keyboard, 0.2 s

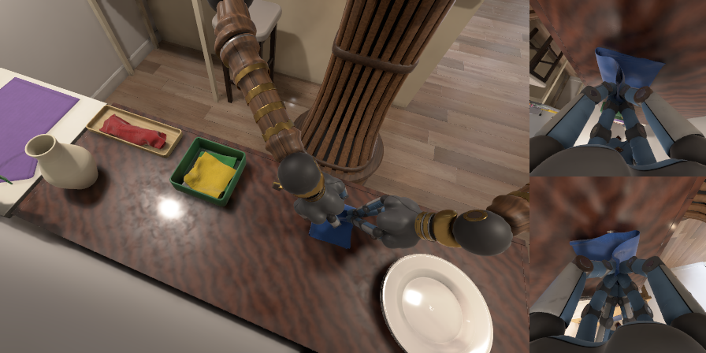R 196 672 250, 43 90 8, 82 -43 37, 5, tips 0 -13 176, 14 1 175, -2 12 176, -12 -1 175. L 267 665 225, -47 80 37, 35 56 -75, 2, tips 0 12 182, 13 0 183, -1 -10 183, -9 1 183. Base. Camera 745, 2 88 47, 100 -2 0

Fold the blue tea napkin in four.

R> a5 f8 s10 i2 q1 l1 x5 L> a4 f7 s9 i2 l1 x2 thumb 0 -1 -1 index -1 0 -1 middle 0 2 -1 ring 2 0 -1
